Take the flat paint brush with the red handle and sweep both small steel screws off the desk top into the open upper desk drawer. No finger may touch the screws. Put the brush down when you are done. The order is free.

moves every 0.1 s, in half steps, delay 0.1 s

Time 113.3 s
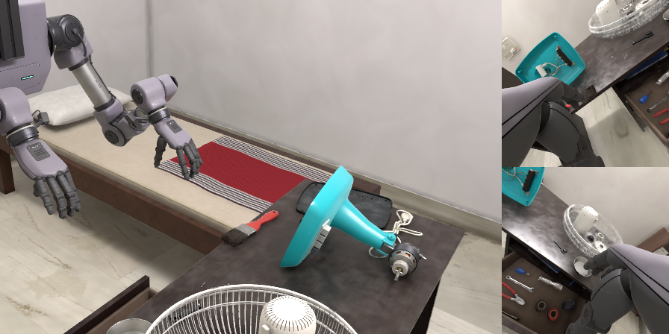C526 R397657512501600500584500446096t515488623i526605624m505606625r484606622l460602603e325671522 L450677597500600500416500554096t515512623i526395624m505394625r484394622l460398603e399678667

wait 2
L498500498498500502500
L495502494494498505500
L493502493489498505500
L487504491485498508500
L485504490483496512500
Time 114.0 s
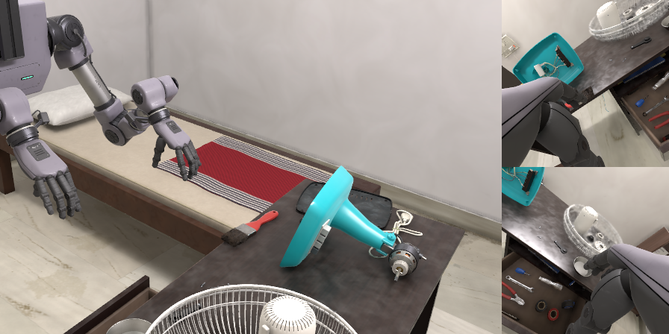C526 R397657512501600500584500446096t515488623i526605624m505606625r484606622l460602603e326671522 L449677595497600494415500553096t515512623i526395624m505394625r484394622l460398603e399678668

L482502484478494517500
L478500482474492521500
L472498483471490525500
L468494483467488530500
L466488484464486536500
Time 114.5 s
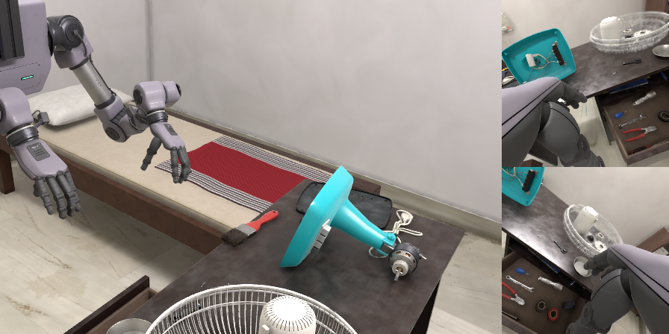C526 R397657512501600500584500446096t515488623i526605624m505606625r484606622l460602603e325671522 L443677591482595474412497548096t515512623i526395624m505394625r484394622l460398603e398678674

L464484486461484545500
L466476488459482551500
L467468492460478557500
L472460497459476565500
L478454502460474573500
